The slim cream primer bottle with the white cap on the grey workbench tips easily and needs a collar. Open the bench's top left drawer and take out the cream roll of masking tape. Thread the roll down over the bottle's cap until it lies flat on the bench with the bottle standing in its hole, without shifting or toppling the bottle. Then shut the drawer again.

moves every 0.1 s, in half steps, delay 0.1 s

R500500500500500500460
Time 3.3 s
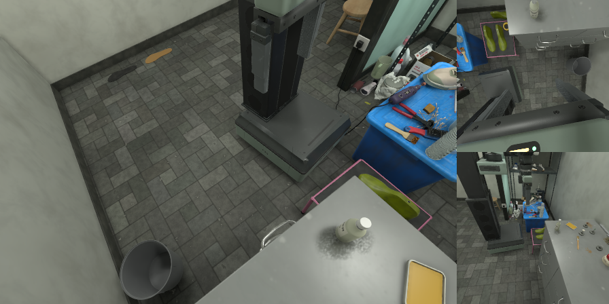C560 R522574331500600500427500431110e533507354

R499500496498504499460
R499500489497510497460
R500500479491522493460
R499498466489536489460
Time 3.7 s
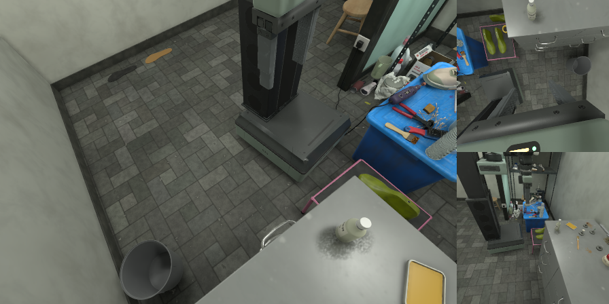C560 R522574329502600497422500437070e531507353

R498496456486546484460
R496492447483554481500
R496490447483556479500
R496486447484556475500
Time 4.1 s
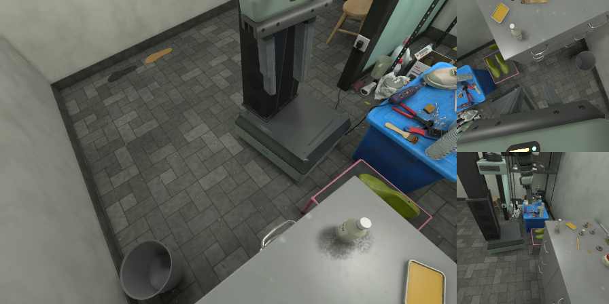C560 R521573319512598484405506470030e525507352

R495484445487556473500
R495480445488556470500
R497478445488554468500
R498474448491552466500
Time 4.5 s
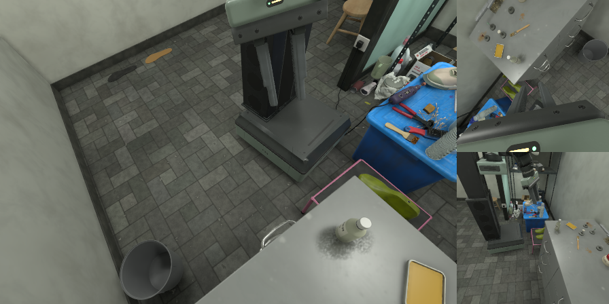C560 R521569307523592468404526508030e518507350

R496472447491552464500
R497468445494550463500
R497466445494550461500
R497464445495548457500
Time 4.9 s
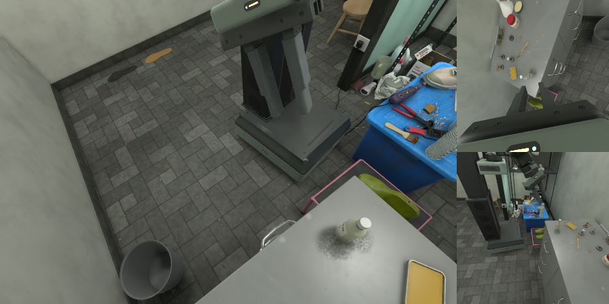C560 R520563296532583455423551539030e512507347

R495464451497544458500
R495464453499538460500
R498468464498530468500
R498478477500520479500
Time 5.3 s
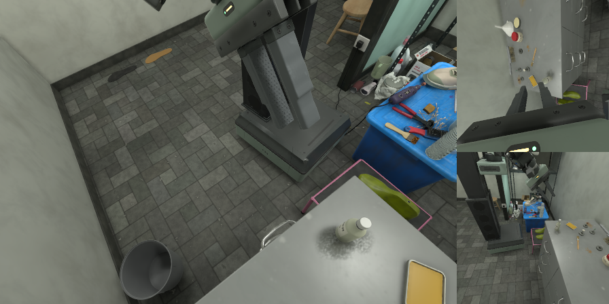C560 R519556286539573444454569556030e506508345

R499486487499510489500
hold
R501498498500500500500
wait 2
R500500500
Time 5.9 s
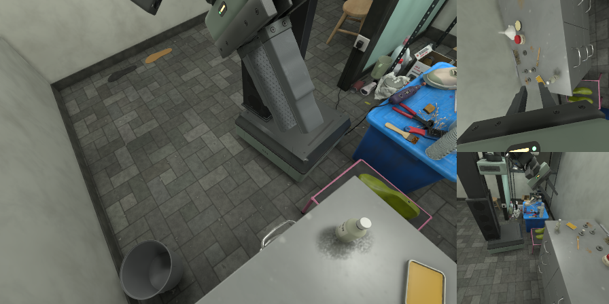C560 R519555284541570442460571558030e506508344

R500506500
R500512500e500512500
R500520500e500520500
R500528500e500528500
R500534500e500536500
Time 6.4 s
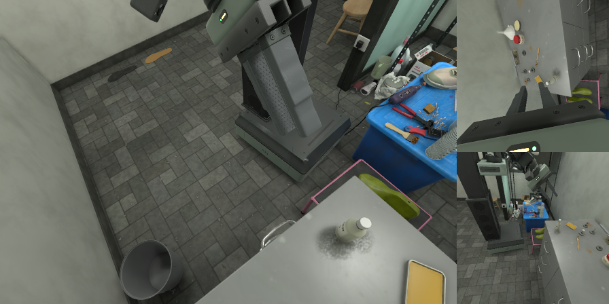C560 R519558285540571442460571558030e506511344

R500540500e502540501
R500546500e502542499
R500554500e503546497
R500558500e504546495
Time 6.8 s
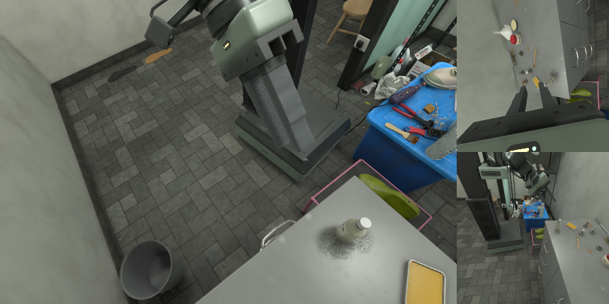C560 R519565285540571442460571558030e506518344

R500556500e503546497
R500554500e502546499
R500552500e502546499
R500550500e502546501
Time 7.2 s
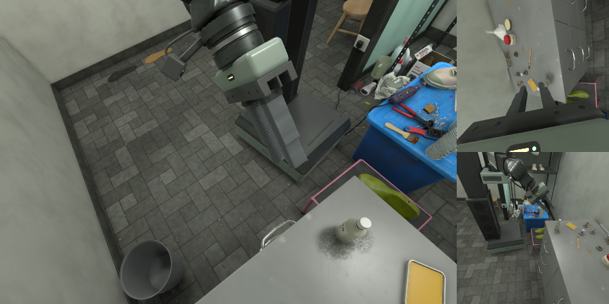C560 R519577285540572443459569559030e506530343

R500552500e502546501
R500552500e502546501
R500552500e502546501
R500552500e502546501
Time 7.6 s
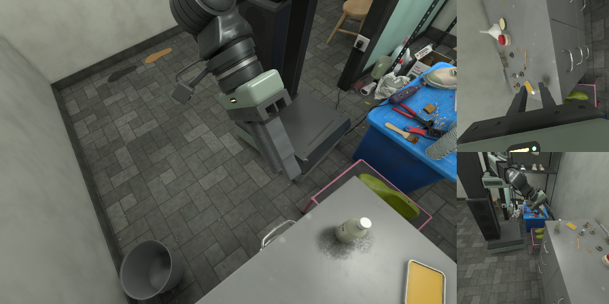C560 R519587284540572443459570559030e506540343

R500552500e502546501
R500552500e502546501
R500554500e502546499
R500550500e502546501
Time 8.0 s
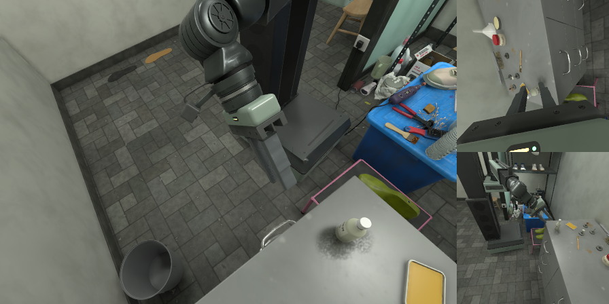C560 R519597284540572443459569559030e506550343

R500550500e502546501
R499552502e502546501
R500554500e502546499
R500554500e502546499
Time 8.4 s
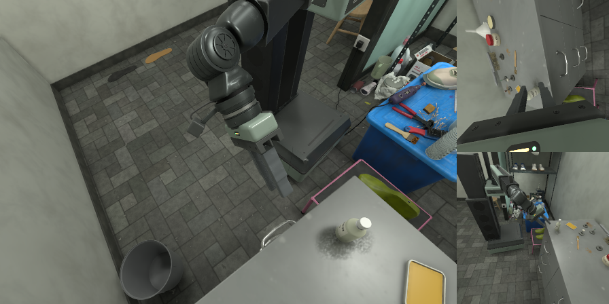C560 R519607285540572443459569559030e506560343

R500552500e502546499
R500552500e502546501
R500552500e500546500
R500552500e500546500
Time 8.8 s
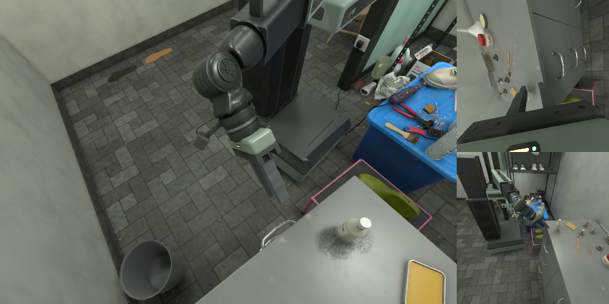C560 R519616285540572443459569559030e506568343

R500550500e502546501
R500552500e502546501
R500550500e502546501
R500550500e502546501
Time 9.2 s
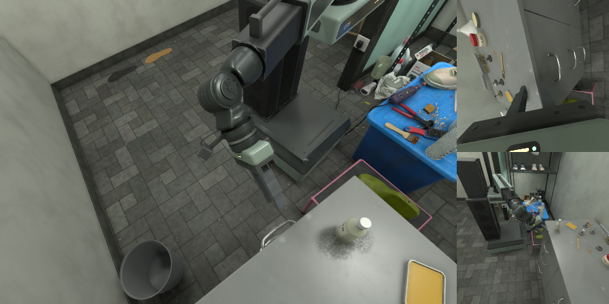C560 R519627285540572443459569559030e506580343

R500554500e502546499
R500552500e502546501
R500552500e502546499
R500550500e500546500
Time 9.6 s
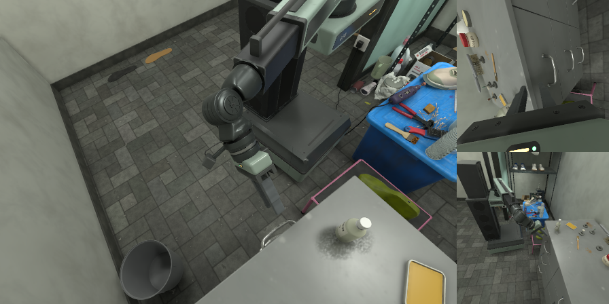C560 R519637285540572443459570559030e506590343

R500550500e500546500
R500548500e499546502
R500544500e499546504
R500538500e498542506
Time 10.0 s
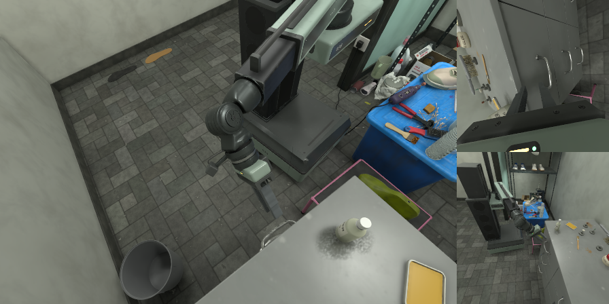C560 R519646284540572443459570559030e506598344

R500528500e499532504
R500520500e499520502
R500512500e500512500
hold
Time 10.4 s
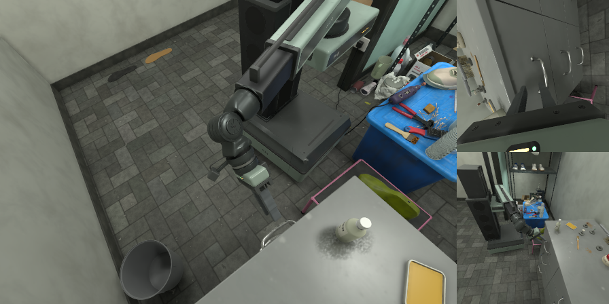C560 R519652284540571442460571558030e506605344

hold
hold
R500504500
R500516500e500516500
R500534500e500532500
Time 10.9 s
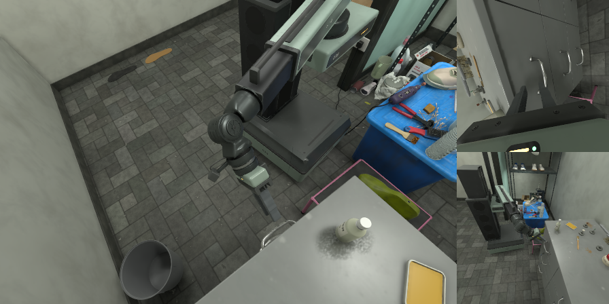C560 R519654285540571442460571558030e506607344

R500548500e502544499
R500554500e502548499
R500552500e502546499
R500542500e499546502
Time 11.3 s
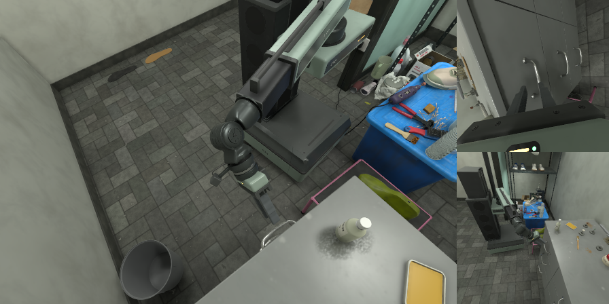C560 R519663285540571442459570558030e506617344

R500526500e499530504
hold
hold
hold
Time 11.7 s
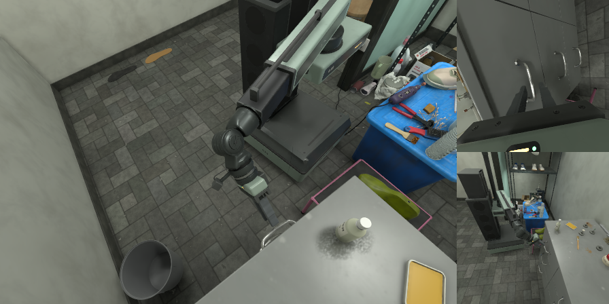C560 R519668285540571442460571558030e506621344

hold
R503504497502500501500
R505510491505500504500
R509518484509500507500
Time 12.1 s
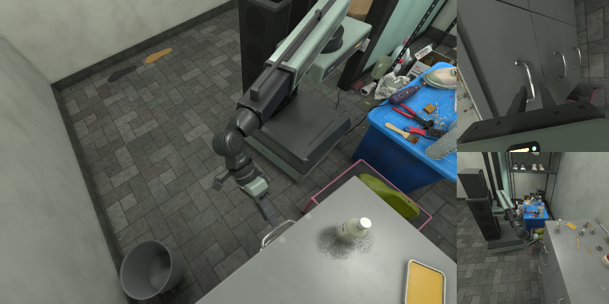C560 R519669284540572443459569559030e506620343

R510524478512502510500
R512528479514502510500
R511526482516500511500
R508520488512500508500
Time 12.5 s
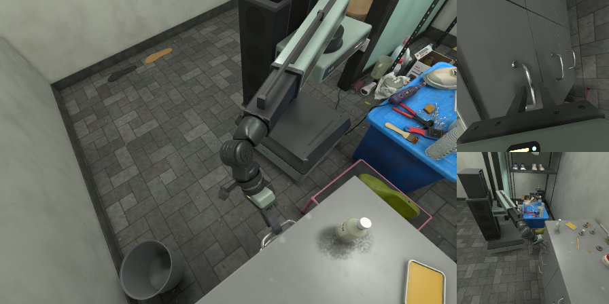C560 R521673280535579449456562565030e510621337

R505512491507500504500
hold
hold
hold
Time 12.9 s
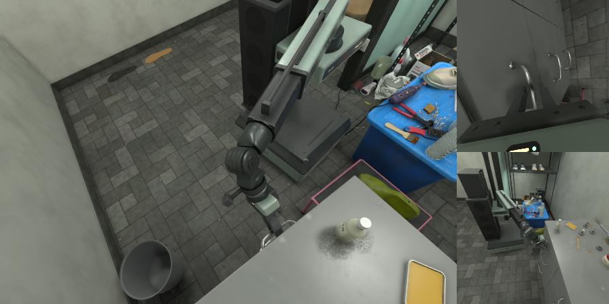C560 R522675278533582453454557568030e512621332

R500500500500500500470
hold
hold
hold
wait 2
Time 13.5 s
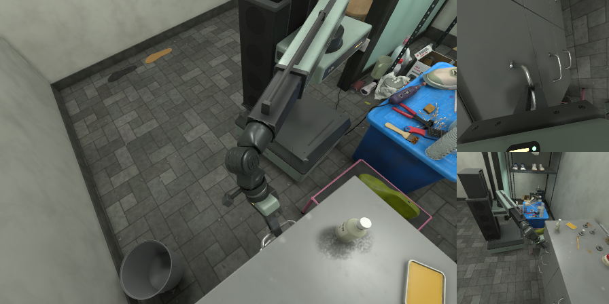C560 R522675278533582453454558568012e512621332

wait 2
R492500512
R482500526
R465500552
R450500573
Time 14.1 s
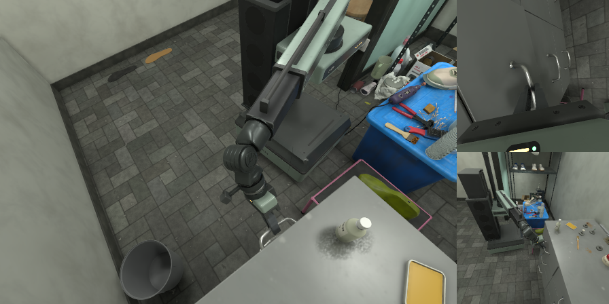C560 R519675282533582452455558568012e510621336

R440500589
R437500592
R436500594
R436500594
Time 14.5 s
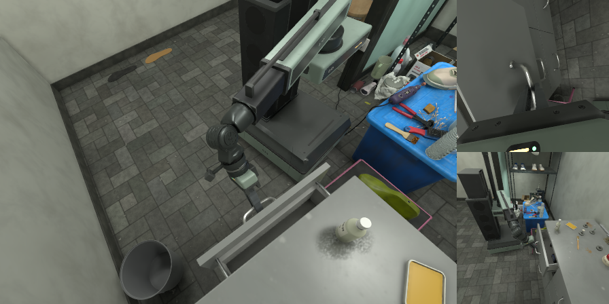C560 R508675298533581452455558568012e502621348

R439500593
R439500593
R439500593
R439500593
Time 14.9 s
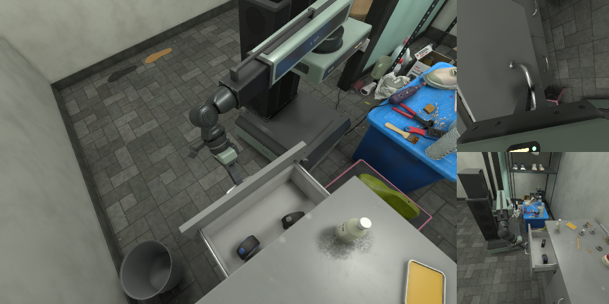C560 R493675320533581452455558568012e489621369

R439500591
R439500591
R439500593
R439500593
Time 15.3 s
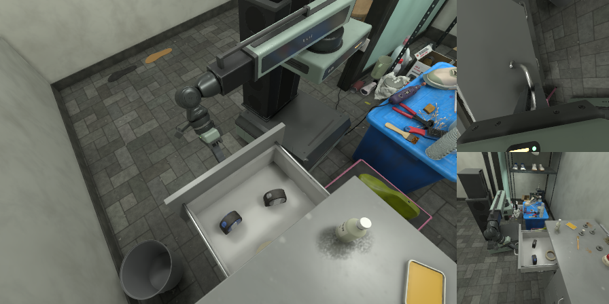C560 R481675339533581452455558568012e479621385

R439500593
R439500591
R442500588
R449500579
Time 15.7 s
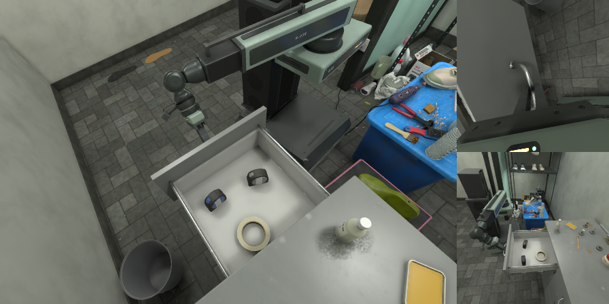C560 R468675357533581452455558568012e468621400

R463500558
R480500536501498502518
R493500517
hold
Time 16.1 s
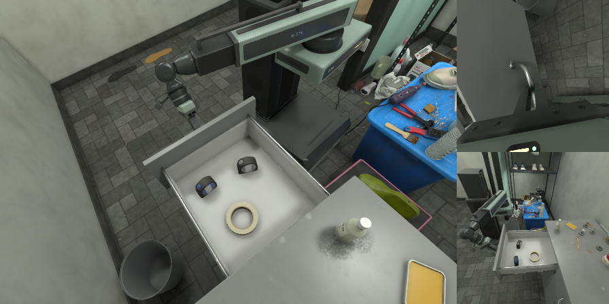C560 R462675366533582453455558568012e462621407

hold
hold
R499502498499500502500
R499500498499500502518
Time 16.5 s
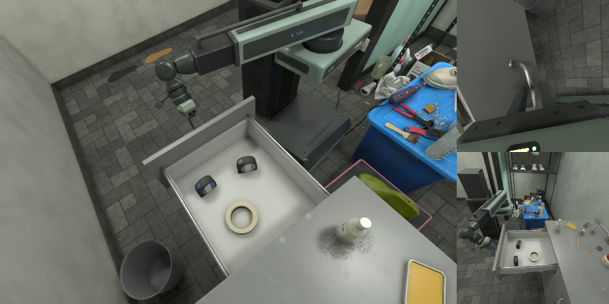C560 R462675366533582453454557567030e463620408

R497500503
R493500509
R493500510
R493500510
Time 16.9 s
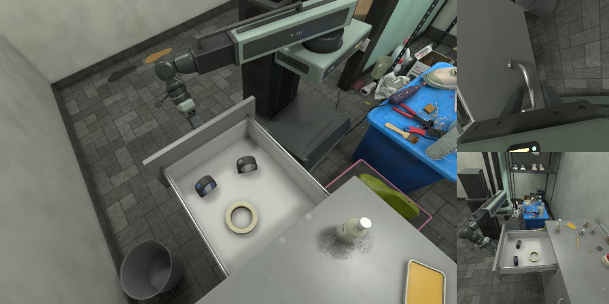C560 R461675368532582453453557567048e462621409

hold
hold
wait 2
R500498500
R500492500e500494500
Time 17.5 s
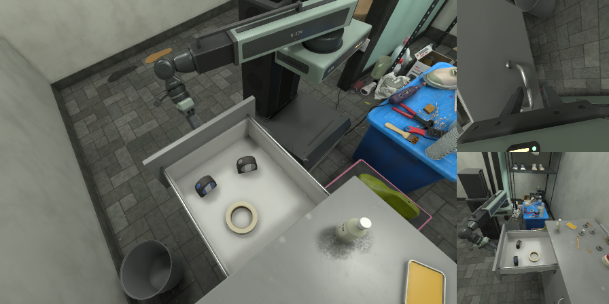C560 R460675368532582453453557567048e462621410

R500482500e500482500
R500470500e500470500
R500458500e498462501
R500446500e497456503
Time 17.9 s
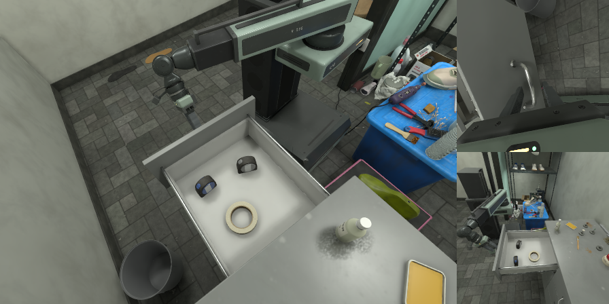C560 R460671368532582453453557567048e462617410

R500440500e494454507
R500442500e496454505
R500448500e498454501
R500448500e498454499
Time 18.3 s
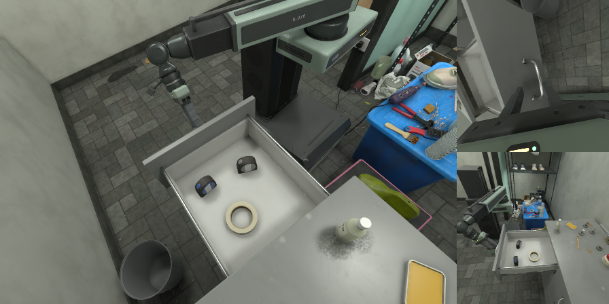C560 R460659369533581451454559566048e461605410

R500448500e498454499
R500446500e498454501
R500444500e498454501
R500446500e498454501
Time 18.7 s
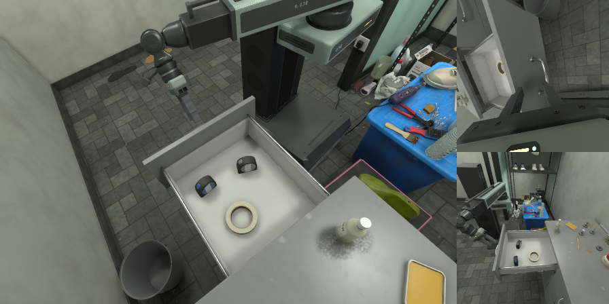C560 R460650369533581451454559566048e461597410

R500448500e500454500
R501448498e501454498
R501448498e500454500
R500452500e501454498
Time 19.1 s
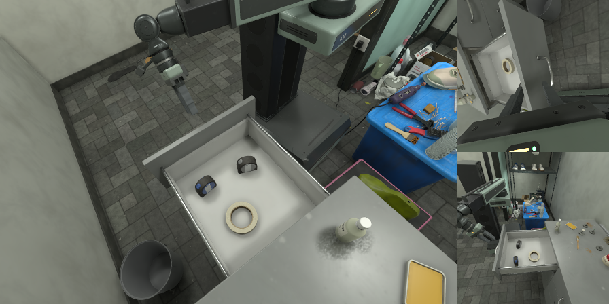C560 R460639368533581452454559567048e461585410

R500460500e504456495
R500474500e503470497
hold
hold
